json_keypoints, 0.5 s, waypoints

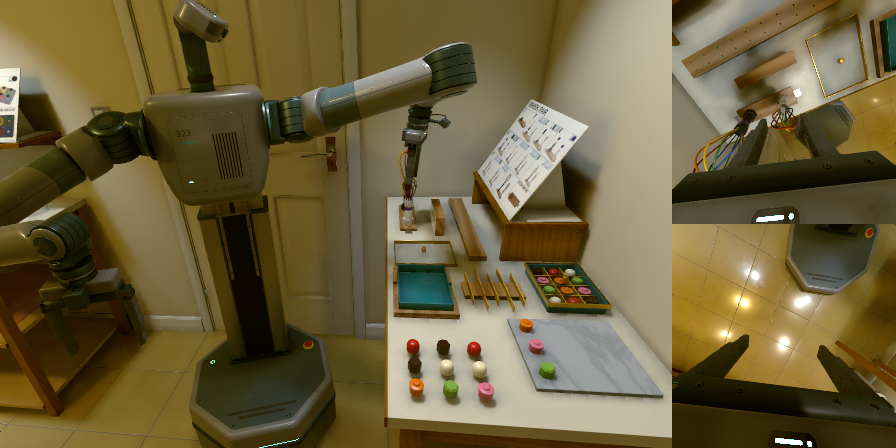R 465 -236 78, 0 0 -100, 0 100 0, 128. L 2 610 188, -5 -8 -100, 83 -55 0, 62. Base. Camera 1152 160 635, -88 14 -45, 18 98 -6
{"right": {"points": [465.3, -236.4, 198.3, 465.1, -310.1, 78.1, 465.2, -162.1, 78.5]}, "left": {"points": [7.9, 619.4, 307.3, 36.0, 587.4, 187.9, -32.0, 632.3, 187.7]}, "base": [0.0, 0.0, 0.000]}

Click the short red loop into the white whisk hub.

{"right": {"points": [465.2, -236.6, 198.2, 465.1, -310.2, 78.0, 465.2, -162.2, 78.5]}, "left": {"points": [42.4, 615.0, 407.4, 86.6, 571.0, 288.2, -14.4, 638.7, 287.8]}}
